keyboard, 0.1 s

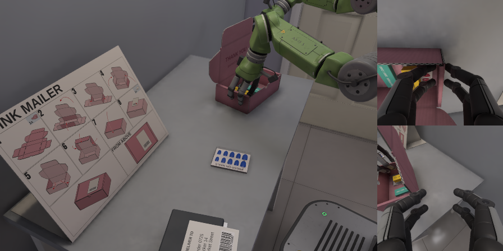R 257 477 1227, -70 62 -36, -45 0 89, 53, tips 19 -35 147, 18 35 147, -18 35 147, -18 -34 147. L 171 560 905, -21 97 9, -64 -7 -76, 16, tips 19 16 147, 18 -16 147, -18 -16 147, -18 16 146. Base. Camera 612, 0 60 80, 100 0 0

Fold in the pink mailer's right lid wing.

R> a4 s3 L> x9 thumb 0 -2 0 index 0 1 0 middle 0 1 0 ring 0 -1 0
